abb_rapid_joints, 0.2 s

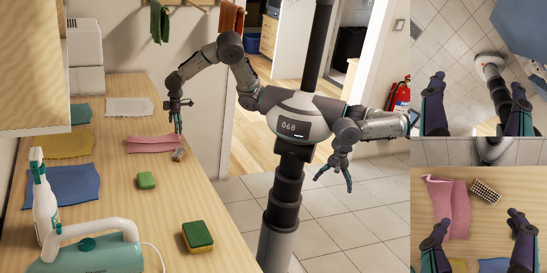R joints 151 8 -59 114 28 -47 -126, 195 -411 126, 0 0 -100, 65 76 0, 76, tips 0 -44 96, 8 43 97, -8 43 97. L joints 130 51 60 123 112 80 -26, 276 170 130, 0 0 -100, 0 -100 0, 83, tips 0 50 96, 8 -49 97, -8 -49 97. Torso joints 332. Camera 1260 206 740, -80 -37 -47, -45 89 6
T_ROB_R: MoveAbsJ [151.3,8.3,-58.9,114.4,28.0,-47.0,-126.4], vmax, fine, tool0;
T_ROB_R: g_MoveTo 75.9;
T_ROB_R: Set_thumb [0.0,-44.0,95.9];
T_ROB_R: Set_index [7.6,43.1,97.1];
T_ROB_R: Set_middle [-7.6,43.3,96.9];
T_ROB_L: MoveAbsJ [130.0,51.1,60.2,123.3,111.9,79.8,-26.2], vmax, fine, tool0;
T_ROB_L: g_MoveTo 83.2;
T_ROB_L: Set_thumb [0.0,50.0,96.0];
T_ROB_L: Set_index [7.6,-49.3,96.7];
T_ROB_L: Set_middle [-7.6,-49.3,96.7];
Set_torso [331.8];

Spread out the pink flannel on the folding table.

T_ROB_R: MoveAbsJ [146.0,9.8,-58.6,109.4,28.1,-47.3,-122.8], vmax, fine, tool0;
T_ROB_R: g_MoveTo 68.2;
T_ROB_R: Set_thumb [0.0,-38.0,95.9];
T_ROB_R: Set_index [7.6,38.6,97.1];
T_ROB_R: Set_middle [-7.6,38.3,96.9];
T_ROB_L: MoveAbsJ [129.9,50.9,60.2,123.2,111.9,79.8,-26.3], vmax, fine, tool0;
